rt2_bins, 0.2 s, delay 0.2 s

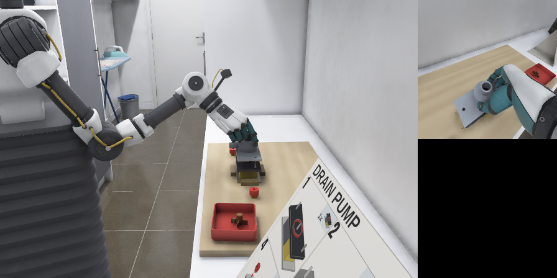R 576 -282 1017, 49 11 -87, 22 -98 0, 35, tips 15 13 125, 14 81 125, 6 45 62, -10 43 56, -22 42 51. Base. Camera 80 -1206 1390, 35 87 -33, 92 -38 -3

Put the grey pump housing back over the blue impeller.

0 128 128 124 128 128 128 203 128 128 128 128 128 128 128 128 128 128 128 128 128 128 128 128 128 128
